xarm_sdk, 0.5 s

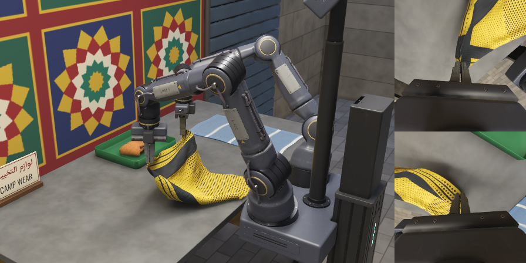R 520 -18 987, 2 0 -100, 47 -88 0, 2. L 450 269 1006, 2 0 -100, -84 -54 -1, 3. Base. Camera -469 1388 1714, 51 -77 -39, -83 -55 1
right.set_servo_cartesian([520.5, -18.1, 986.8, 179.7, -0.9, 28.2])
right.set_gripper_position(19)
left.set_servo_cartesian([449.8, 268.7, 1005.9, -179.2, -0.7, -57.3])
left.set_gripper_position(22)
base.move(0.0, 0.0, 0.0)

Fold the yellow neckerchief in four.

right.set_servo_cartesian([530.0, -100.0, 1099.9, 178.7, -8.9, 14.9])
right.set_gripper_position(0)
left.set_servo_cartesian([525.9, 226.0, 1100.6, -171.3, -1.2, -72.7])
left.set_gripper_position(34)
base.move(0.0, 0.1, 0.0)
